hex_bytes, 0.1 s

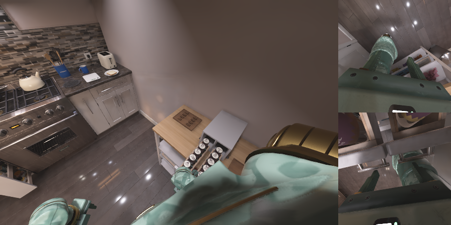R 65 762 146, 1 100 0, 72 -1 -69, 90. L -336 643 16, 0 100 1, 6 -1 100, 71. Base. Head -31 45. Camera 1660, 0 70 71, 100 0 0

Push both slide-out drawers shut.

8298038048008008002DE8008008008008008005AE800800800800800
